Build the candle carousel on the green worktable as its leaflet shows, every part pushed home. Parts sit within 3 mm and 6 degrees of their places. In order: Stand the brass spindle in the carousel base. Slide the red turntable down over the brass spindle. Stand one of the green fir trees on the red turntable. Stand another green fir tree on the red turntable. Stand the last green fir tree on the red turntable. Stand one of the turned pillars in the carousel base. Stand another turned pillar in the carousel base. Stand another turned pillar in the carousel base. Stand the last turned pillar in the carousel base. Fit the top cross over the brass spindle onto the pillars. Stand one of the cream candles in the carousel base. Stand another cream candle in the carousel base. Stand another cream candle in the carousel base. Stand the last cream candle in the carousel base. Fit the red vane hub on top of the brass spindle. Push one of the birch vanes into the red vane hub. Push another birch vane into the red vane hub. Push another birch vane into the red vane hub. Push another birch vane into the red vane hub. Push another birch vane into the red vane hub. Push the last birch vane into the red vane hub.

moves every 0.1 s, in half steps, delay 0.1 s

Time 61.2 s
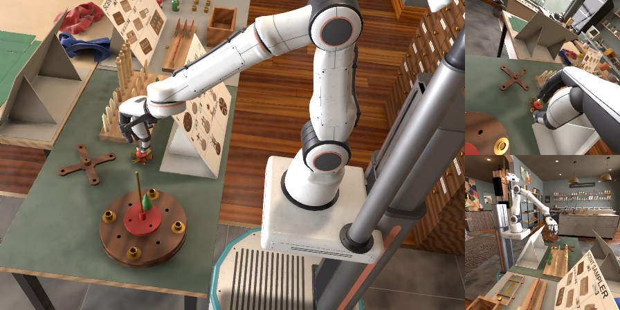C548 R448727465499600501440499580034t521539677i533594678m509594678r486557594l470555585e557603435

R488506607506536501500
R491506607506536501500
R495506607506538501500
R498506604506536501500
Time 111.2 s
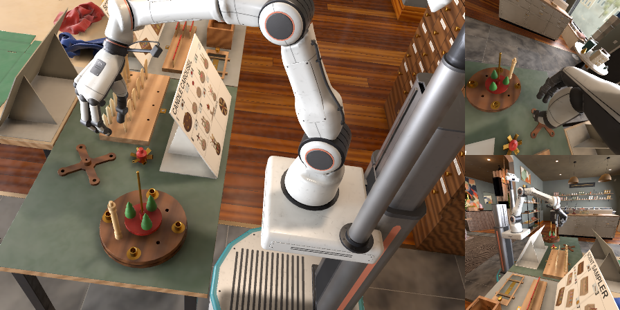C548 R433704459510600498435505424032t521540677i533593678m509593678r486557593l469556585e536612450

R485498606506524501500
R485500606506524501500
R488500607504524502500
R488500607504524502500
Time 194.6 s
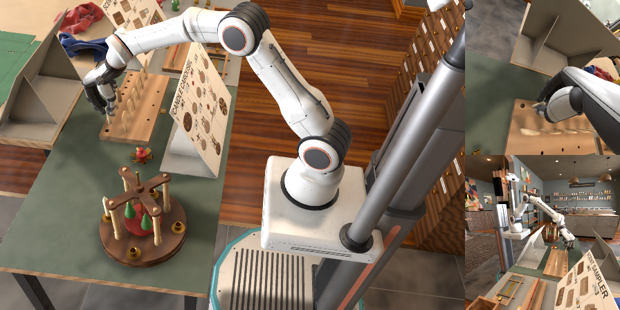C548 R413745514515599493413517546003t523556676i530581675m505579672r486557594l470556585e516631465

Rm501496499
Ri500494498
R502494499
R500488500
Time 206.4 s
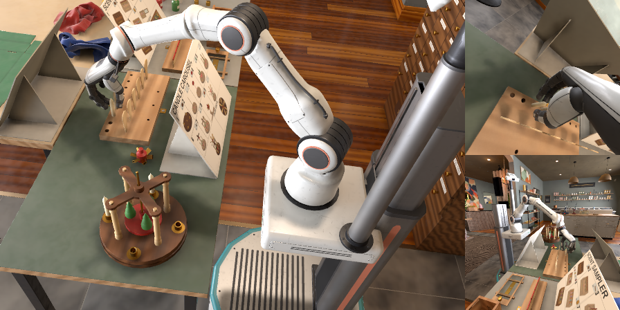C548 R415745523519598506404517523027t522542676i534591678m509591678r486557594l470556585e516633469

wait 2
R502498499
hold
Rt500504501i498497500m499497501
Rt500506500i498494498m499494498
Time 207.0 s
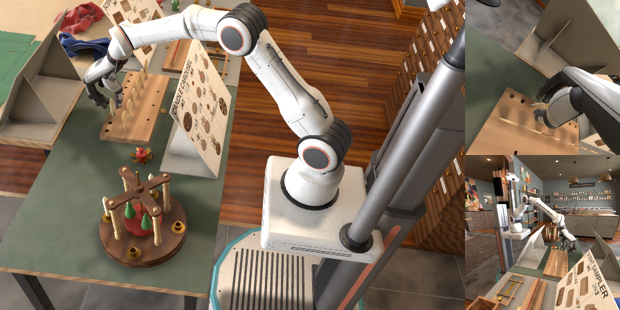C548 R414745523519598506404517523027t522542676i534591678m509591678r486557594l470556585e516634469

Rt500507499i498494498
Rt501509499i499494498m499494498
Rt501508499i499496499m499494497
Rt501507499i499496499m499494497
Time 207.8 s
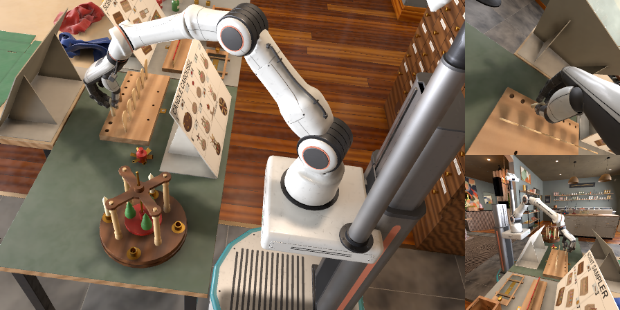C548 R414745523519598506404517523003t523556676i530581675m506580673r486557594l470556585e516634469

Ri499495498
Rm501494497
Ri499494498
hold
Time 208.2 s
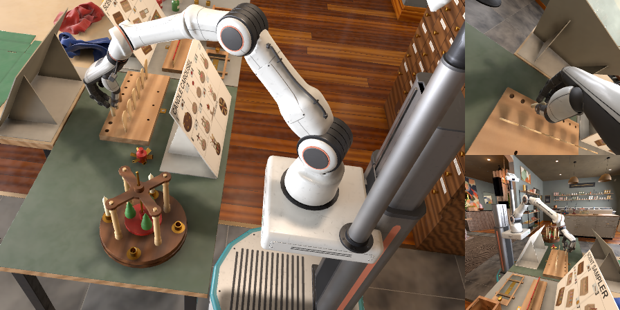C548 R414745523519598506404517523001t523557675i530580675m505580673r486557594l470556585e516634469

R500492500
R500488500
R500482500
R500478500
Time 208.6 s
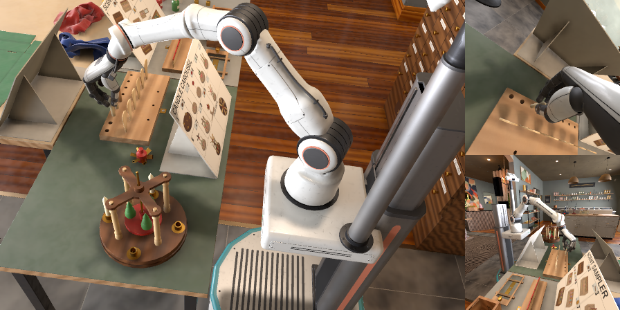C548 R414743523519598506404517523001t523557675i530580675m505580673r486557594l470556585e516633469

R502468499
R504454495
R506438484502494499500
R509432464500486497500
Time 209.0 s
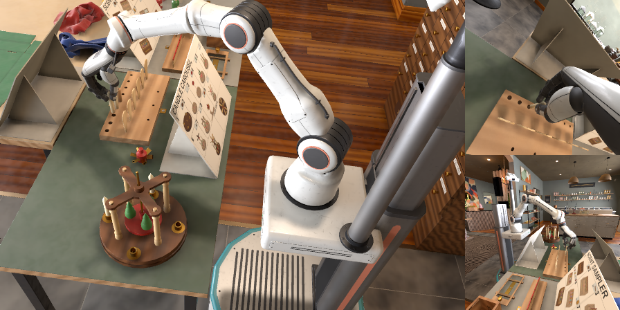C548 R414737523519598507404517523001t523557675i530580675m505579673r486557594l470556585e518631468

R513434439499474496500
R518442418499466496500
R521450406499462496500
R523456402498462494500
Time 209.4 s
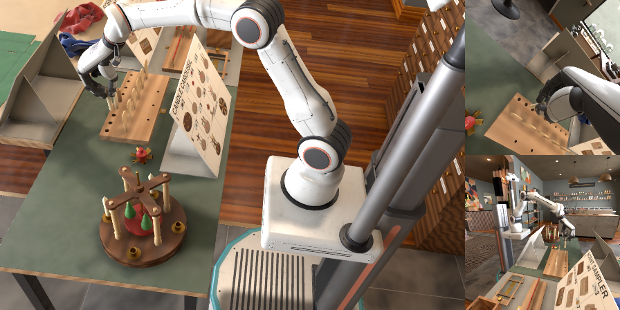C548 R416724512519598511402519506001t523557675i530580675m505579673r486557594l470556585e523623462

R527458400497464495500
R528460399498464497500
R530462397498464497500
R532464396495466496500
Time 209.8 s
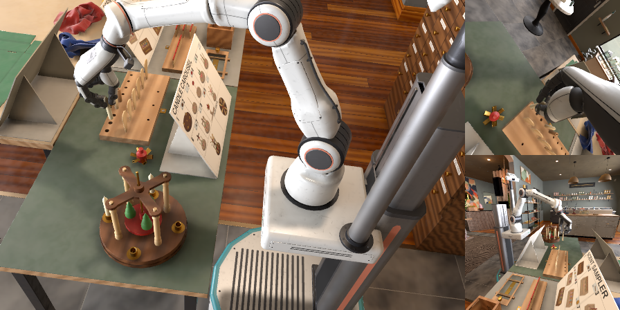C548 R422713488517597517405521475001t523557675i530580675m505579673r486557594l470556585e531615453

R534466397496466498500
R537466397496468498500
R538464399493470497500
R535462401493470497500
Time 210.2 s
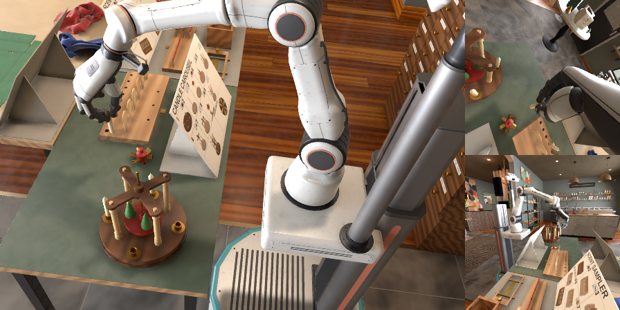C548 R430706466513597520415521452001t523557675i530580675m505579673r486557594l470556585e540609446

R532460401493468497500
R534458400492468499500
R533454402490470500500
R532452404489470498500
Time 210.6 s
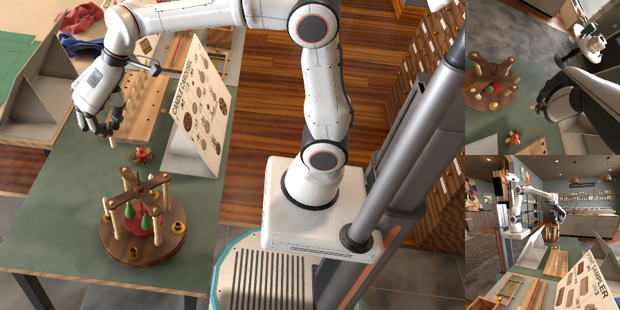C548 R436697444508598519429519432001t523557675i530580675m505579673r486557594l470556585e548606440

R529454403489468498500
R527456404490466500500
R529464406490464500500
R528476409490462500500
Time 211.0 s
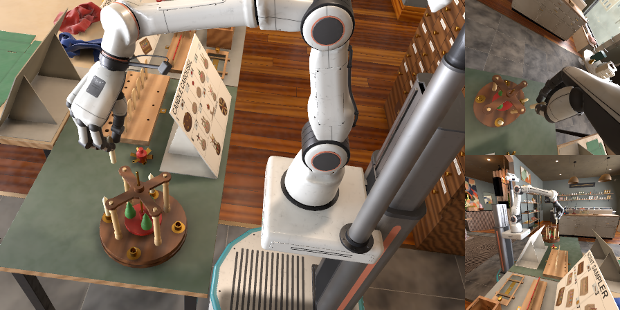C548 R442688423503599515448514416001t523557675i530580675m505579673r486557594l470556585e554604437

R528492416493462500500
R527508421496464501500
R528524426498464501500
R527540434500462500500
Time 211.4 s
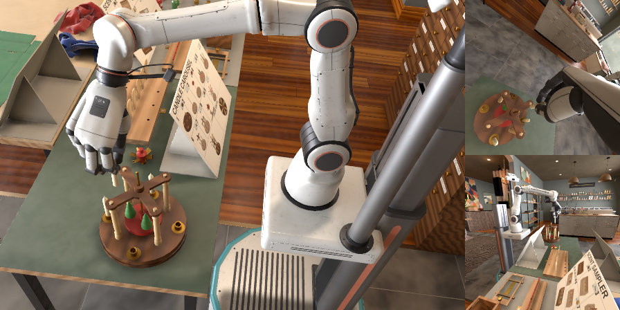C548 R448687405498599512473511404001t523557675i530580675m505579673r486557594l470556585e554604434

R527556439501462502500
R528568443501464502500
R528578453504468502500
R523580464504474502500
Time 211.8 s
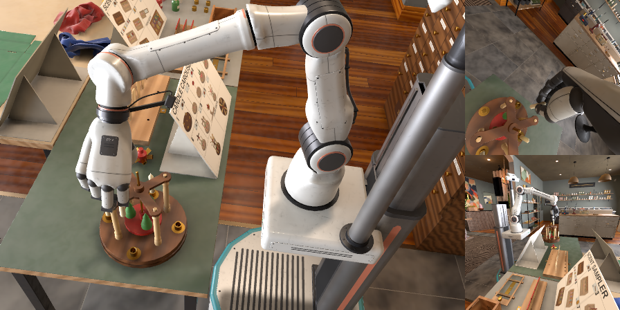C548 R453700392493599514501514401001t523557675i530580675m505579673r486557594l470556585e550605431

R517570478501484502500
R508552494498494501500
R504528502
R502508503
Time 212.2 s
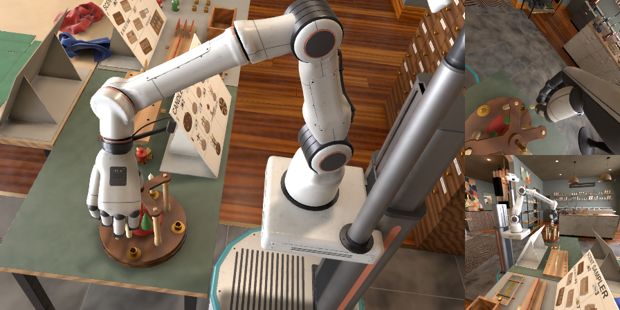C548 R455715388491598515511516402001t523557675i530580675m505579673r486557594l470556585e546607429

hold
hold
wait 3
R501498504
hold
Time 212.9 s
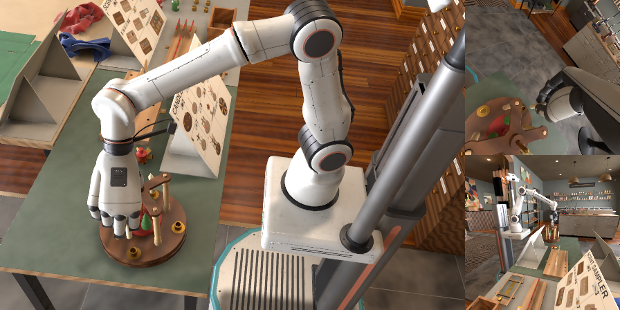C548 R455715388490599514511515402001t523557675i530580675m505579673r486557594l470556585e546607429

hold
hold
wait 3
R503510500
R504524502
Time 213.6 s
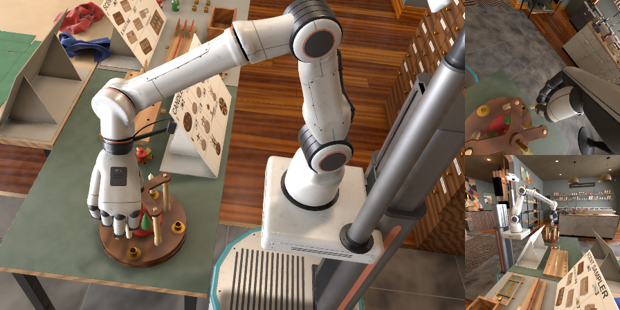C548 R455715388490599514511515402001t523557675i530580675m505579673r486557594l470556585e545607429

R504530502499500498500
R502528503
R502528503
R504528502500500500500
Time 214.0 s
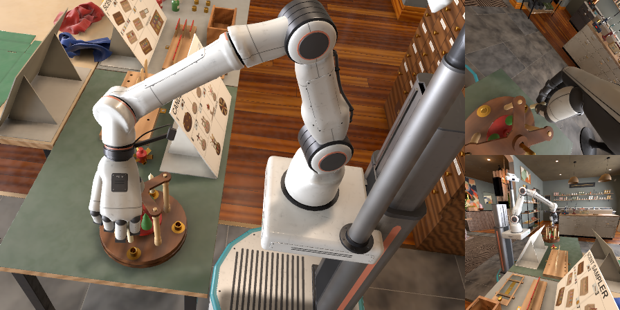C548 R455721388491599514511515402001t523557675i530580675m505579673r486557594l470556585e543608429

R504530502
R504528502500498500500
R504528502
R504526502499500498500
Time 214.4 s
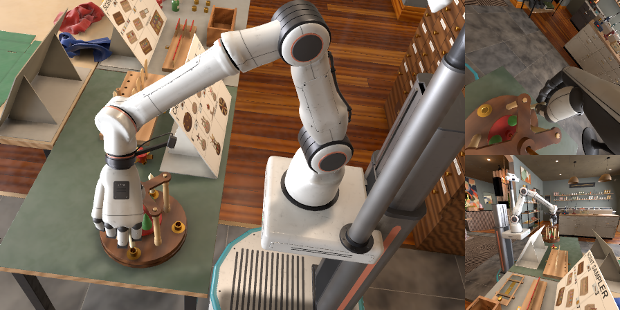C548 R456727389492599514511515402001t523557675i530580675m505579673r486557594l470556585e540609428

R504516502
hold
hold
hold
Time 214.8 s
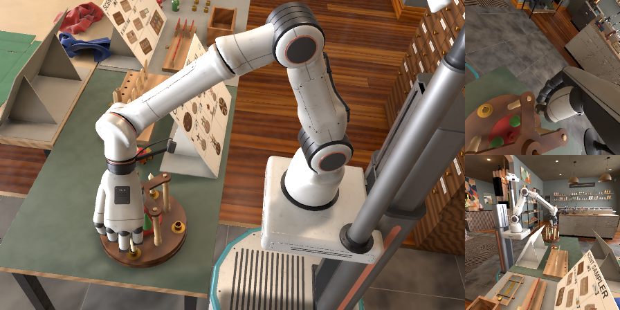C548 R456732389493599514511514402001t523557675i530580675m505579673r486557594l470556585e538610428

R500502500
R497508500
R499512498
R503510500
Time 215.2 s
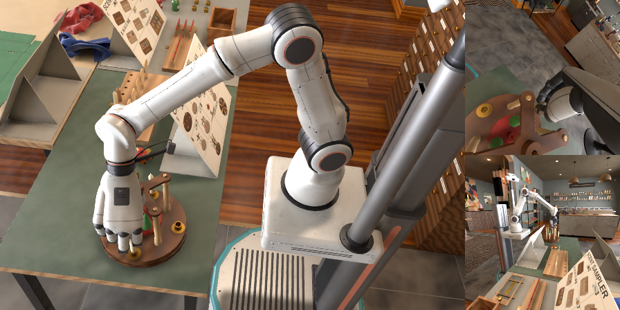C548 R456733388493599514511515402001t523557675i530580675m505579673r486557594l470556585e537610428

R504504502
R502500503
hold
hold
